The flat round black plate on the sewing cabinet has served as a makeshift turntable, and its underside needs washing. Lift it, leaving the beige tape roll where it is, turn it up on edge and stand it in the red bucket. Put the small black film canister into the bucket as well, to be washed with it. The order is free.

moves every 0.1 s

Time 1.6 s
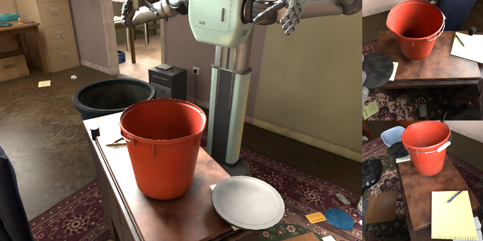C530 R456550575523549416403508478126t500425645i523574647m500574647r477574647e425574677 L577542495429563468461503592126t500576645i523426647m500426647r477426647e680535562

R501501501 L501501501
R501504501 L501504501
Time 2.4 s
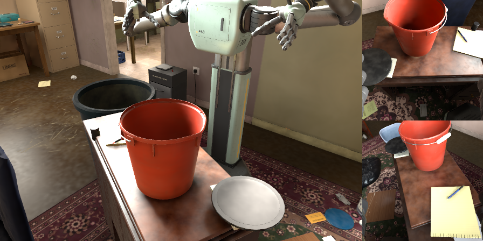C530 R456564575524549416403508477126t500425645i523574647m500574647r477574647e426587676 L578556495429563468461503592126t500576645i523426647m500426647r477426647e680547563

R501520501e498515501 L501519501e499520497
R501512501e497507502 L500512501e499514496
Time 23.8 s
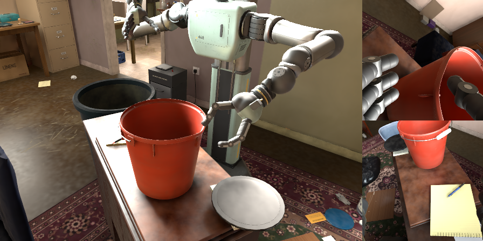C530 R456568575524549416403508477126t500425645i523574647m500574647r477574647e425592677 L524600413421554471439436547057t500538645i523464647m500464646r477464647e633563494

L541536505508493514500
L540537510508492513500
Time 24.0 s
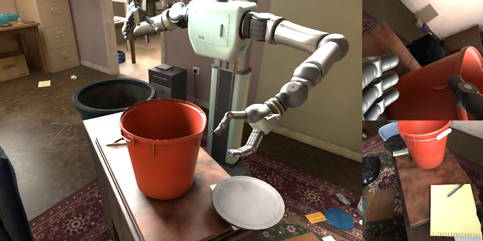C530 R456567575524549416403508477126t500425645i523574647m500574647r477574647e425592677 L535609414416545470446425537057t500538645i523464647m500464646r477464647e640567499

L540537513508491512500
L539536516508490512500
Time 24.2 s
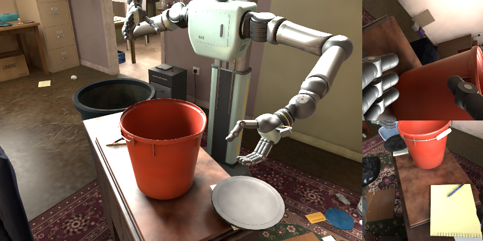C530 R456567575524549416403508477126t500425645i523574647m500574647r477574647e425592677 L544617416415540467450418529057t500538645i523464647m500464646r477464647e647569504

L538535518508490511500
L538535520508489510500
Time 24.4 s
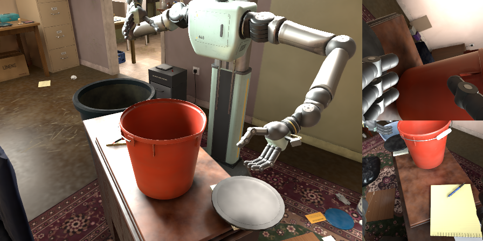C530 R456567575524549416403508477126t500425645i523574647m500574647r477574647e425592677 L552625419414535462455413519057t500538645i523464647m500464646r477464647e652570508

L537534522507488510500
L537534524507487510500
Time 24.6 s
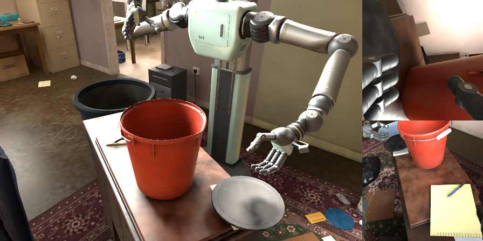C530 R456567575524549416403508477126t500425645i523574647m500574647r477574647e425592677 L560633424416532457460409510057t500538645i523464647m500464646r477464647e656569511

L537533524507487509500
L536533525506486508500
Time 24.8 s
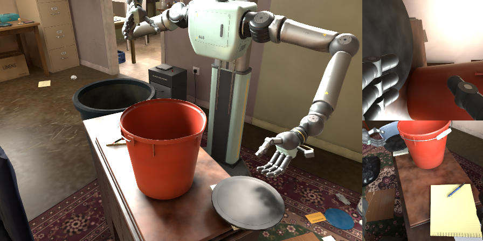C530 R456567575523549416403508477126t500425645i523574647m500574647r477574647e425592677 L568640428418529450466406501057t500538645i523464647m500464646r477464647e658569514

L535532526506486508500
L532529525506487507500
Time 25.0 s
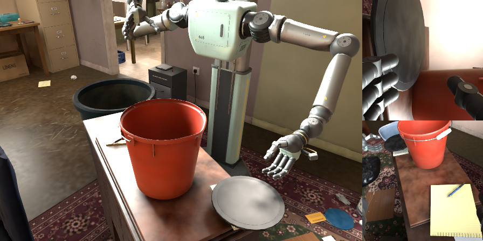C530 R456567575523549416403508478126t500425645i523574647m500574647r477574647e425592677 L576648434423527443472404492057t500538645i523464647m500464646r477464647e659570515

L528525523505488506500
L522519517504490505500
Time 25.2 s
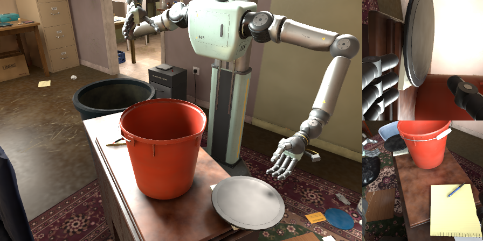C530 R456567575523549416403508478126t500425645i523574647m500574647r477574647e425592677 L583653438427527437477404486057t500538645i523464647m500464646r477464647e659571515

L514513511502494503500
L507507506501497501500
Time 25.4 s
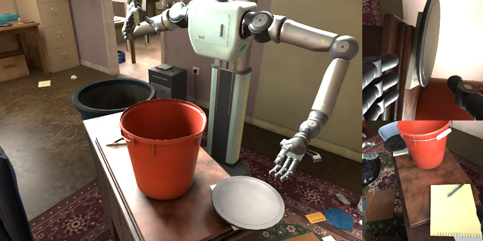C530 R456567575523549416403508478126t500425645i523574647m500574647r477574647e425592677 L586656440429526435480404483057t500538645i523464647m500464646r477464647e659572515

L503503503
hold
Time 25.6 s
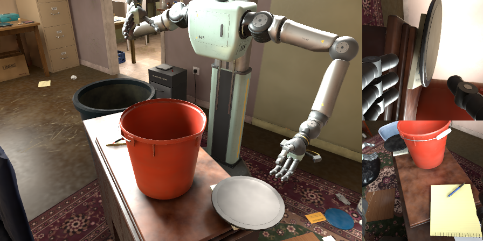C530 R456567575523549416403508478126t500425645i523574647m500574647r477574647e425592677 L587657441430526433481404482057t500538645i523464647m500464646r477464647e659572515

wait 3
L499500501
L498500501
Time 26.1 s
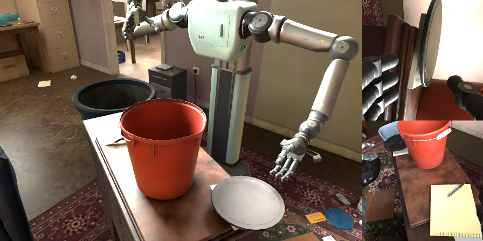C530 R456568575523549416403508478126t500425645i523574647m500574647r477574647e425592677 L587657441430527434481404482057t500538645i523464647m500464646r477464647e659572515

hold
hold
